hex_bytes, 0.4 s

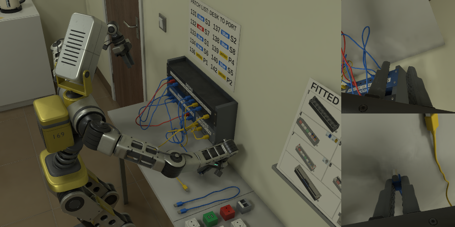R 134 1208 1277, -51 83 24, -86 -45 -25, 12. L -213 941 1799, 40 91 -14, 33 0 94, 28. Base. Camera 1245, 0 57 82, 100 0 0

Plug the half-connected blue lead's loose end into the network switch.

8588EB85D58D729C57FFF800800800800800800BF9800800800
